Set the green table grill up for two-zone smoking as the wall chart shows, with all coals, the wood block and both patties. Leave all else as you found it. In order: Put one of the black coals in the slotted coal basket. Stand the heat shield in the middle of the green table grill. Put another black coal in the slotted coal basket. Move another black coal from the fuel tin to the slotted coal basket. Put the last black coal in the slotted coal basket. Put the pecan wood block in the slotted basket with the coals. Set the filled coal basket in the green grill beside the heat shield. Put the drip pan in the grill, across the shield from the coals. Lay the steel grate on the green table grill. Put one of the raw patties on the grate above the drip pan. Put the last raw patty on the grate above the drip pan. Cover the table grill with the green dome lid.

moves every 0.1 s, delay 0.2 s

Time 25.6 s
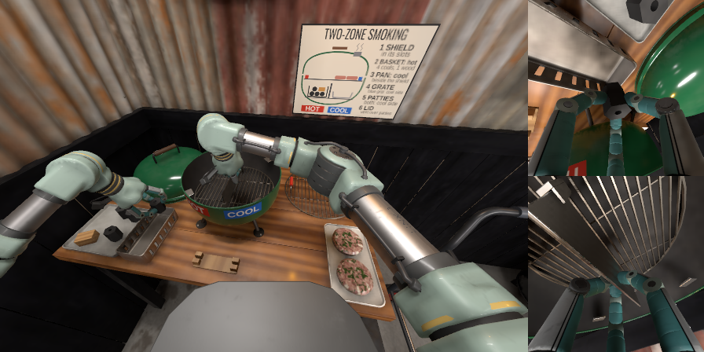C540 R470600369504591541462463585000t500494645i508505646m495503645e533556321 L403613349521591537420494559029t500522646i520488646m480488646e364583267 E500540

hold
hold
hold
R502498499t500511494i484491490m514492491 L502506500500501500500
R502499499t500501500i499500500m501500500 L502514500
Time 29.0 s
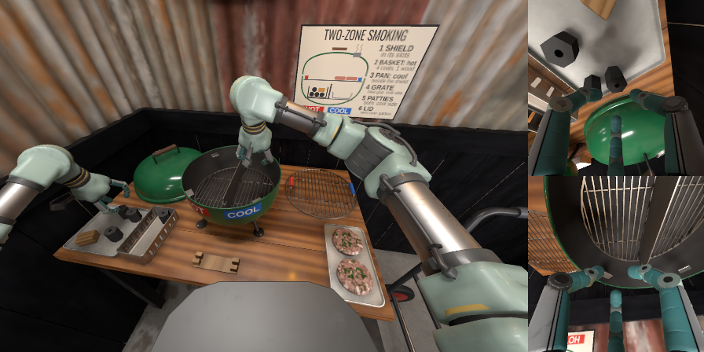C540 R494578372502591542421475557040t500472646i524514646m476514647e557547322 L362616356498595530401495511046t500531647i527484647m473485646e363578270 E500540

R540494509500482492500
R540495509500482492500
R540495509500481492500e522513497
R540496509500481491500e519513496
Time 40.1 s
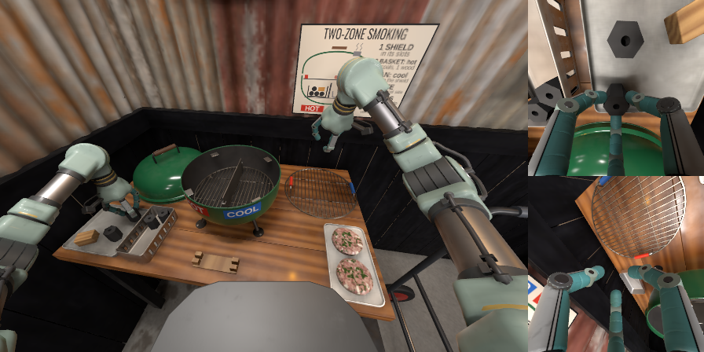C540 R550573386501591542409518463040t500472646i524514646m476514647e586558315 L372627353500600500406500465030t500523646i519489646m480489646e371579283 E500540

L501475499t500492497i489506495m510506495
L501462498t500494498i491505496m508505496
L503456495
L510460485500501500500
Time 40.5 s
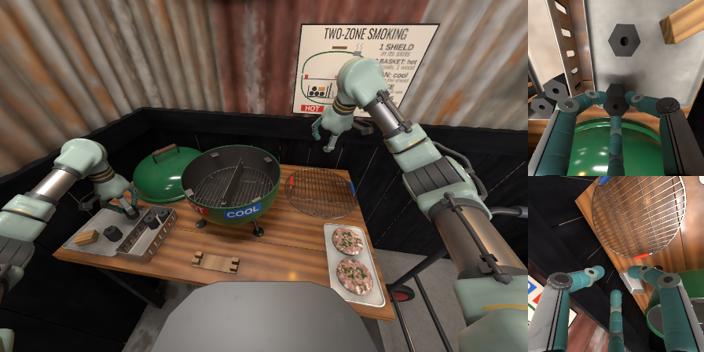C540 R550573386501591542409518463040t500472646i524514646m476514647e586558315 L373620353500600500406500465029t500523646i519489646m480489646e370575283 E500540

L520470473500503500500e487487485
L528484462500504500500
L532495456500505500500t500492497i490506496m510505496
L534502453499505500500t500491496i489507495m511506495
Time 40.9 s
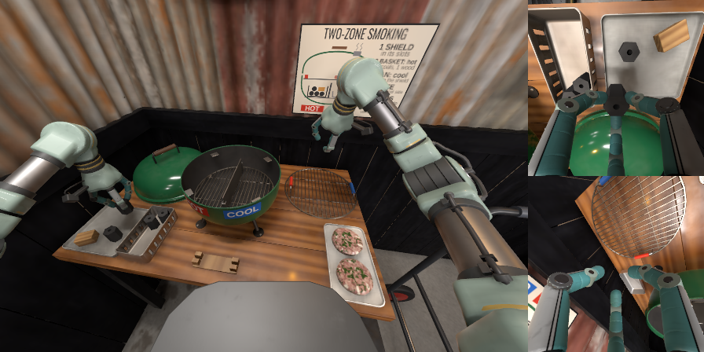C540 R550573386501591542409518463040t500472646i524514646m476514647e586558315 L378609345500600501405500468029t500523646i519489646m480489646e365569277 E500540

L535504453499505499500t500490496i487508494m513507494
L533503456499505499500
L529503461500504499500
L523502470500503499500
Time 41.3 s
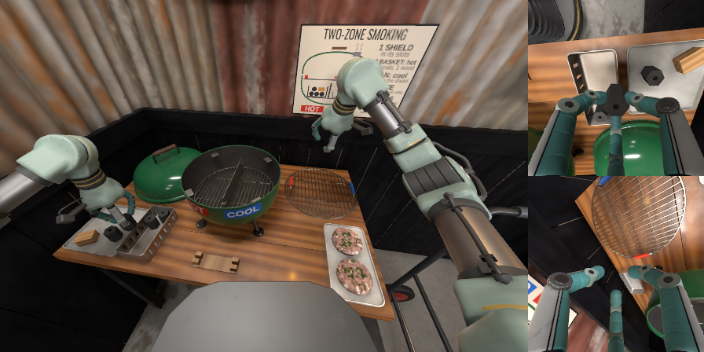C540 R550573387501591542409518463040t500472646i524514646m476514647e586559315 L391610328500600500403500474029t500523646i519489646m480489646e359567267 E500540

L516501478499502499500
L508499488499502500500
L504499495
hold
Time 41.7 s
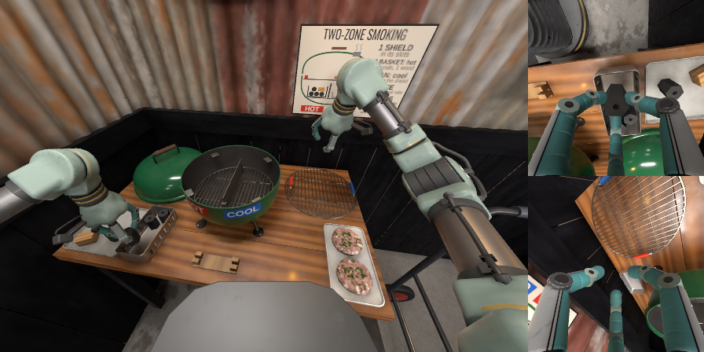C540 R550573387501591542409518463040t500472646i524514646m476514647e586559316 L397611319500600500403500478029t500523646i519489646m480489646e357566263 E500540

hold
hold
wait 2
L501506500500499500500
L502514501500498500500
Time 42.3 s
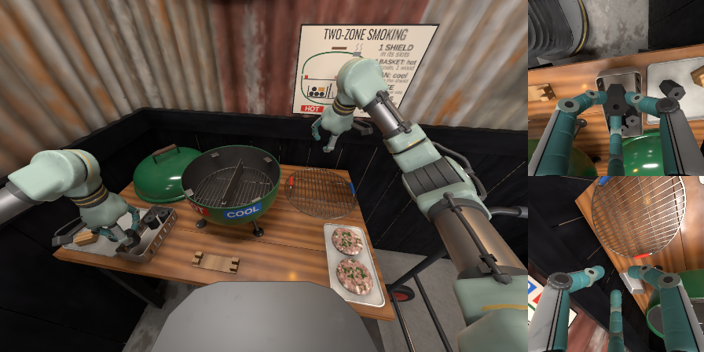C540 R550573387501591542409518463040t500472646i524514646m476514647e586559315 L397611319500600500402500478029t500523646i519489646m480489646e357566263 E500540

L502520501
L501521501
L501521500501499500500e503516499
L501521499
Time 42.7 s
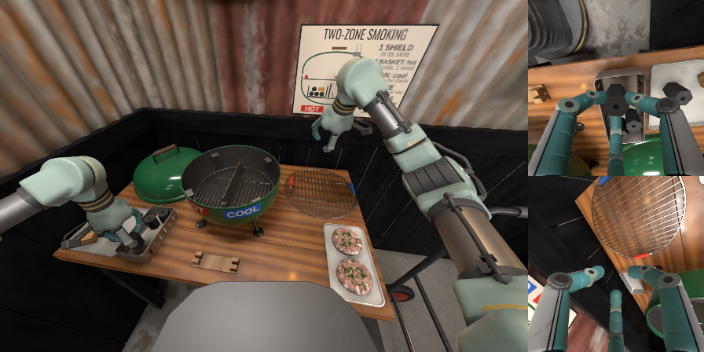C540 R550573387501591542409518463040t500472646i524514646m476514647e586559315 L397618320500600500403500476029t500523646i519489646m480489646e357569263 E500540

L501519498
L501516499500500500500t500493497i491506496m510506496
L501510499t500498499i497502499m503502499
Lt500501500i501500500m499500500
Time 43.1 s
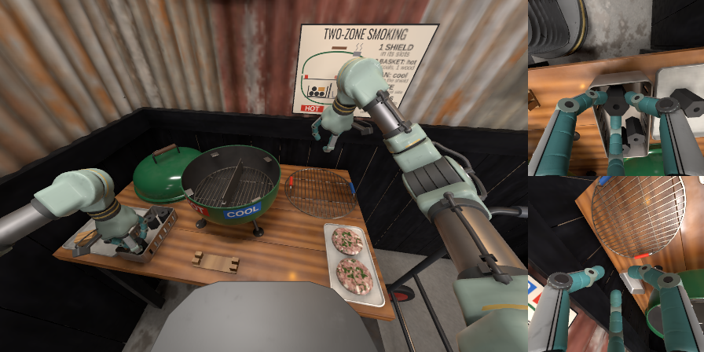C540 R550573387501591542409518463040t500472646i524514646m476514647e586558315 L397625320500600500403500476029t500523646i519489646m480489646e358573261 E500540

L501500499t500502500i502499500m498499500
Lt500503500i503498500m497498500
hold
Li503498500
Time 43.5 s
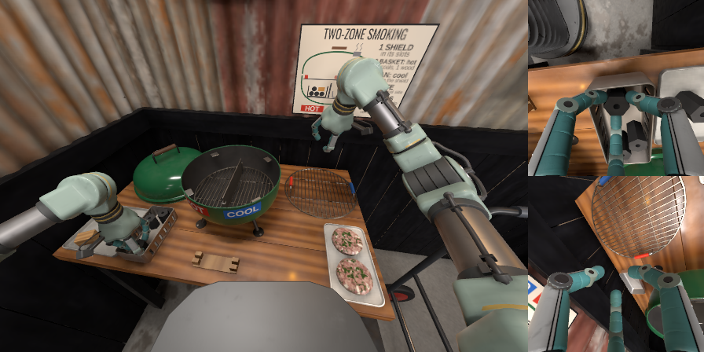C540 R550573387501591542409518463040t500472646i524514646m476514647e586558315 L398627320500600500403500476033t500526646i520489646m478488646e358574261 E500540

hold
Li504498501
Li504498501
Li504498501
hold
L500491499502499501500
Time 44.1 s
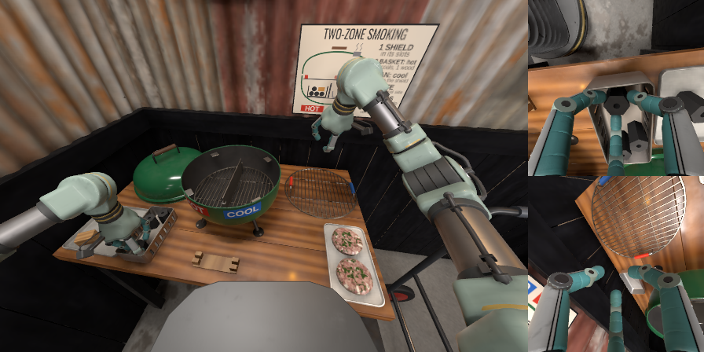C540 R550573387501591542409518463040t500472646i524514646m476514647e586558315 L398627320500600500403500476037t500527646i522487646m476487646e358574261 E500540

L500479499505499503500
L491470502507498504500t500504500i505497500m497498500
L477469507508498505500i503498500
L462477514508497504500m497498500
L452489518508497504500
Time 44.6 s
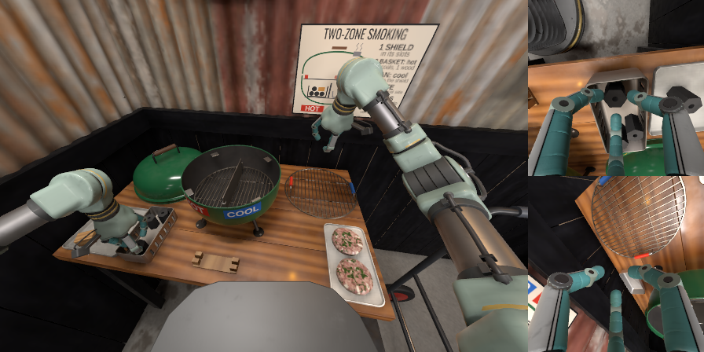C540 R550573387501591542409518463040t500472646i524514646m476514647e586558315 L395620320497600506403499474042t500529646i526485647m475486646e356569259 E500540

L448497519508497504500t500501500
L450500518508497505500
L460499514509498505500
L471499510509498505500
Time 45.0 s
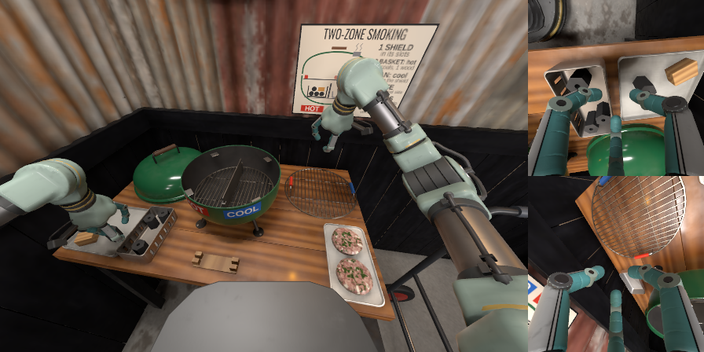C540 R550573387501591542409518463040t500472646i524514646m476514647e586558316 L378616328492598516405497470046t500531646i527485647m473484646e354566254 E500540

L483498505507498504500
L493498502
hold
hold
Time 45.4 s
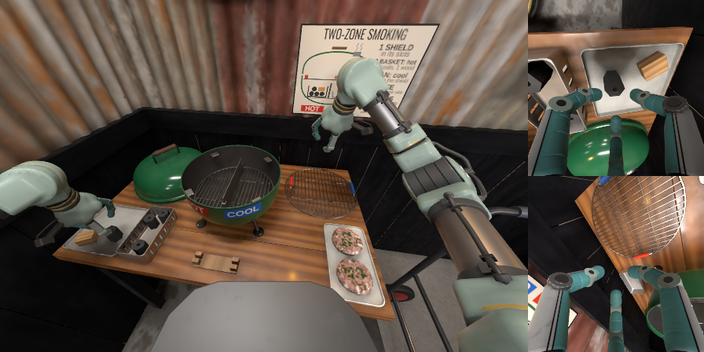C540 R550573387501591542409518463040t500472646i524514646m476514647e586558316 L367616332486596525406495467047t500531646i527485647m473484646e353564250 E500540

hold
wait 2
L501508500500501500500
L500517501
L500524501500501500500
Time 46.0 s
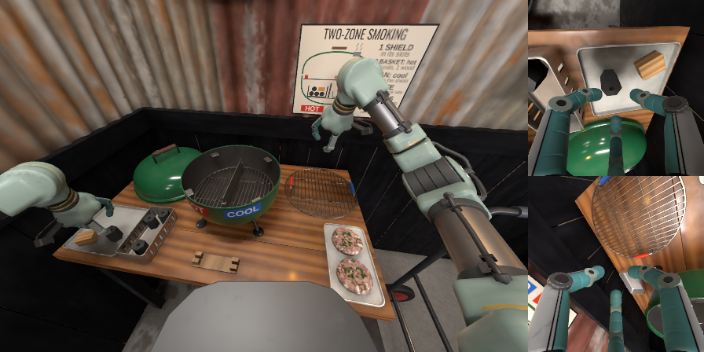C540 R550573387501591542409518463040t500472646i524514646m476514647e586558316 L367617332485596525406494467047t500531646i527485647m473484646e353565250 E500540

L500523500t500497500i496502500m503502500
L500520499t500496500m504502500
L501516499t500496500i496502500m504502500
L501510499t500496500i496502500m504502500
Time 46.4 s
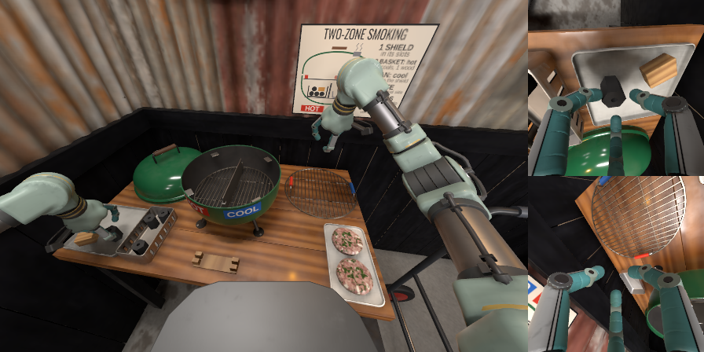C540 R550573387501591542409518463040t500472646i524514646m476514647e586558315 L367626333486596525405495468042t500529646i525486647m475486646e354568250 E500540

Lt500496500i496502500m504502500
Lt500496500i496502500m504502500
Lt500496500i496503500m504502500
Lt500499500i497502499m502502499
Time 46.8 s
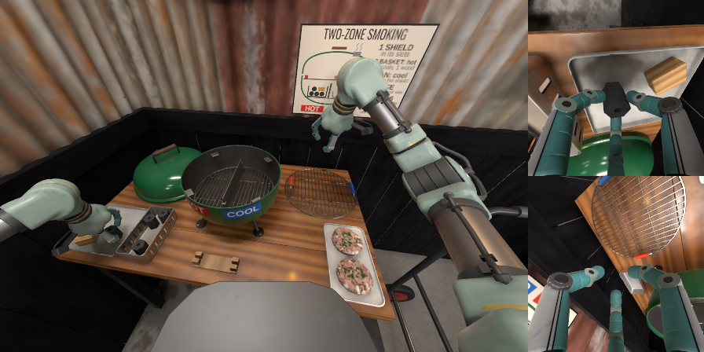C540 R550573387501591542409518463040t500472646i524514646m476514647e586558316 L367629333486596525405494468033t500524646i521488647m479488647e354569250 E500540

Lt500495498i492504496m508505496
Lt500491496i487507494m513507494
L501497499t500489495i487508493m514507493
L501487498t500490496m513507494
L501474498
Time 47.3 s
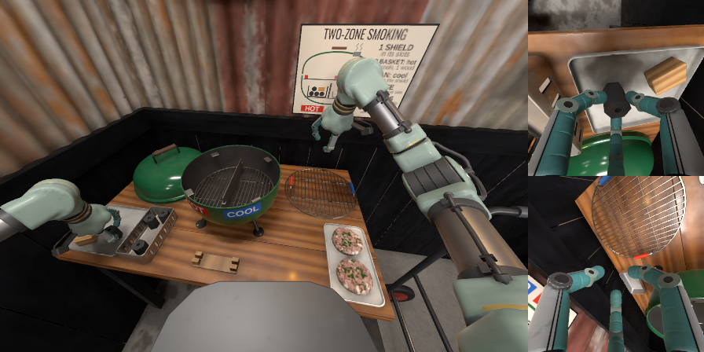C540 R550573387501591542409518463040t500472646i524514646m476514647e586558316 L367629333486596525405494468030t500523646i520489646m480489646e354569250 E500540

L501460499i487507494
L504455498500498500500
L513461497500492500500
L523473495500486500500
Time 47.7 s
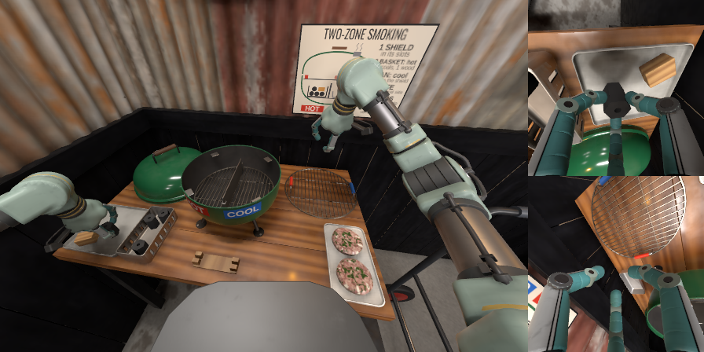C540 R550573387501591542409518463040t500472646i524514646m476514647e586558316 L367619333486596525406494468029t500523646i520489646m481489646e353565251 E500540

L530487494500481500500
L531496493500480500500
L531501493500479500500
L531502494500479500500
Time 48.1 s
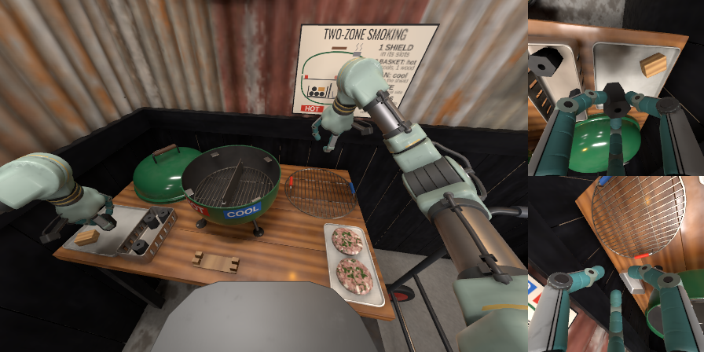C540 R550573387501591542409518463040t500472646i524514646m476514647e586558316 L375610331481596522413495451029t500523646i520489646m481489646e355566256 E500540

L531502494500480500500
L530501494500481500500
L524501495500484500500
L517500496500488500500
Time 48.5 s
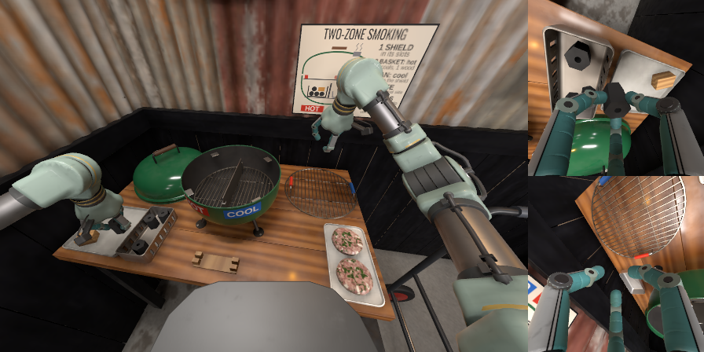C540 R550573387501591542409518463040t500472646i524514646m476514647e586558315 L386612329476596517429494430029t500523646i520489646m481489646e358567265 E500540

L510500497500493499500
hold
hold
hold
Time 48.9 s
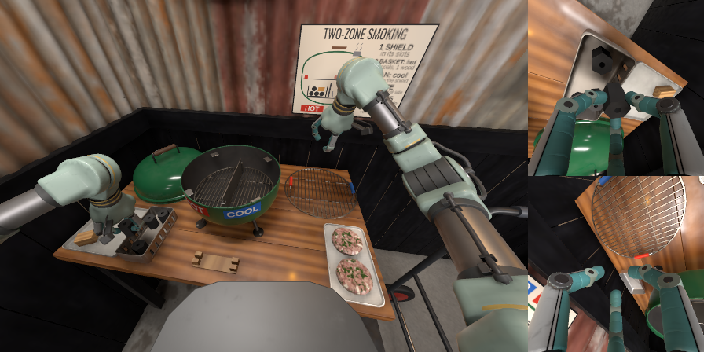C540 R550573387501591542409518463040t500472646i524514646m476514647e586558315 L392612327474596513439495421029t500523646i520489646m481489646e359567268 E500540

hold
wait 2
L501506498500500501500
L500513497500499501500m511508495e503513500
L501519497e503516499
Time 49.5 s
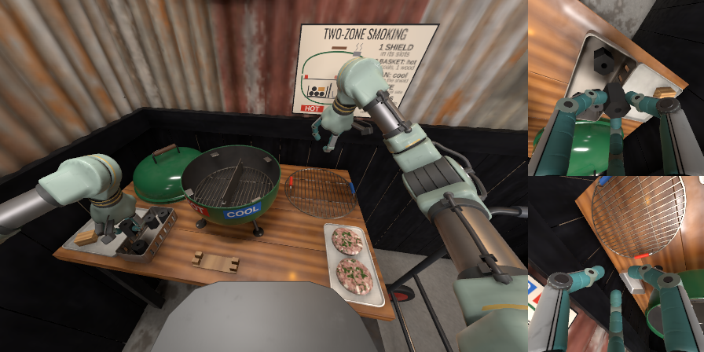C540 R550573387501591542409518463040t500472646i524514646m476514647e586558315 L392613327474596513439495421029t500523646i520489646m481489646e359567268 E500540

L500521498
L501522498
L501521499
L501518499
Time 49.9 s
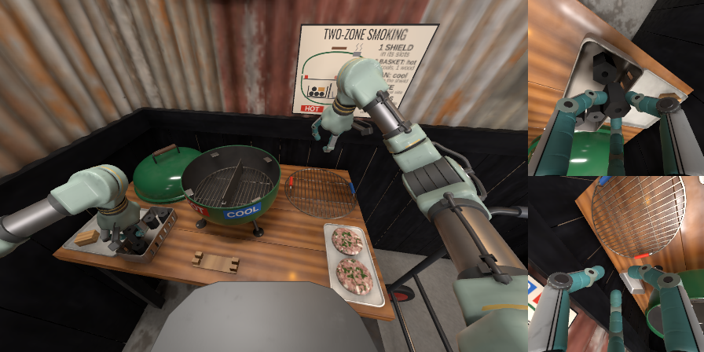C540 R550573387501591542409518463040t500472646i524514646m476514647e586559315 L391622327474596513440494420029t500523646i519489646m480489646e360573267 E500540

L501515499t500493497i491506496m509505496
L501510499t500498499i497502499m503502499
Lt500501500i501500500m499500500
Lt500502500i502499500m498499500
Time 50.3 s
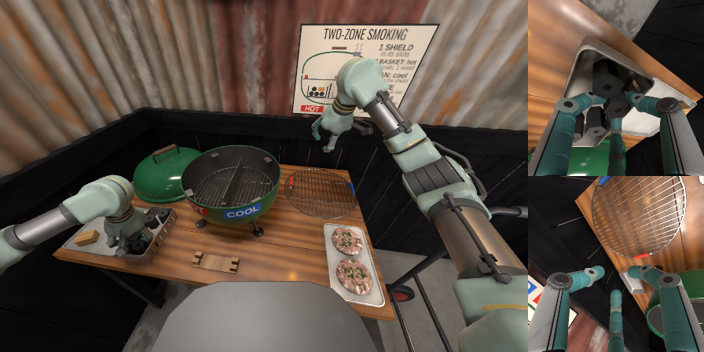C540 R550573387501591542409518463040t500472646i524514646m476514647e586559315 L392628327474596513440494420030t500524646i520489646m480489646e361576266 E500540

Lt500503500i502498500m497498500
Lm498499500
Lm498499500
L500499499
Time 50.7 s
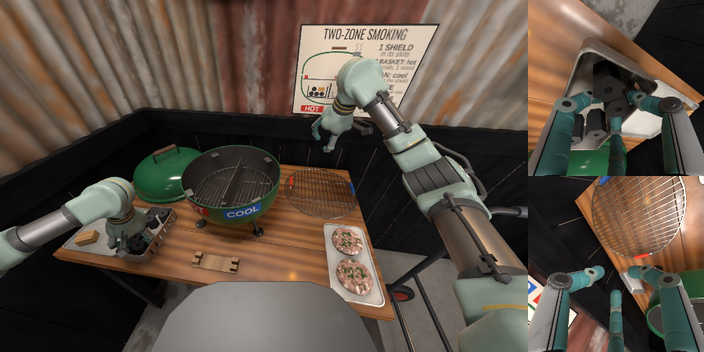C540 R550573387501591542409518463040t500472646i524514646m476514647e586559315 L392628327474596513440494420036t500527646i522487647m478487646e361576266 E500540

hold
L500497499t500499500
L501488499
L499477499500501500500t500503500i504498500m496498500
L491467500498505500500t500509500i508496500m492496500
L480465500495510500500i508496500
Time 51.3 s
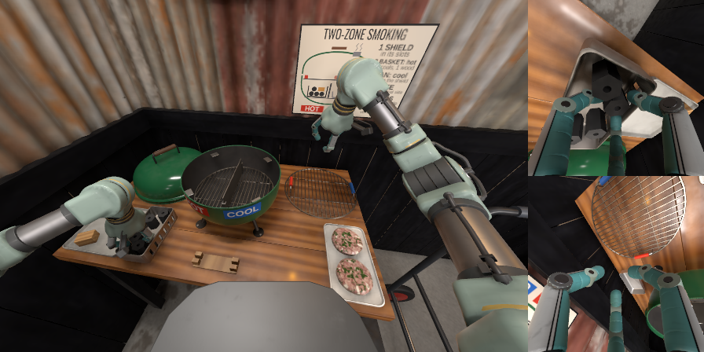C540 R550573387501591542409518463040t500472646i524514646m476514647e586559315 L392626327474596513440494420037t500527646i523486647m477487646e360574266 E500540

L465475501493513500500
L454489502492514500500m498498501
L447499502492513500500
L445501503493514500500e496502487
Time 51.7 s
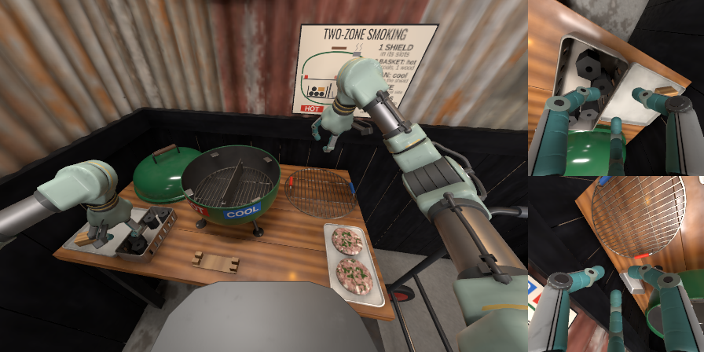C540 R550573387500591542409517463040t500472646i524514646m476514647e586559315 L382616327475596510430489429054t500535646i530482647m469483646e357568263 E500540

L445501502493514500500
L445501502494514500500
L450501502494514500500
L456501501493515500500
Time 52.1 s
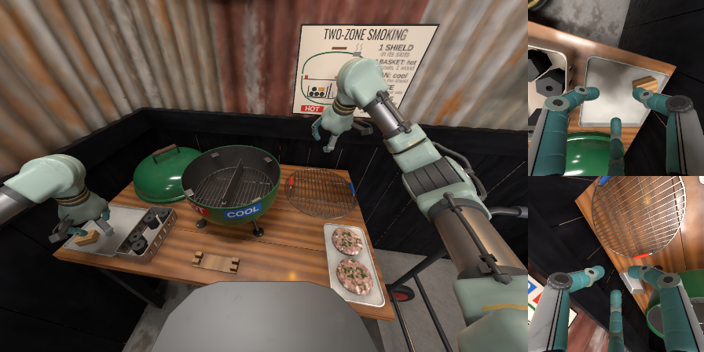C540 R550573387501591542409518463040t500472646i524514646m476514647e586559315 L362617328477597504419484444056t500536646i531482647m469482647e356568258 E500540

L467500501493515500500
L478499501494514499500
L489498500496509500500
hold
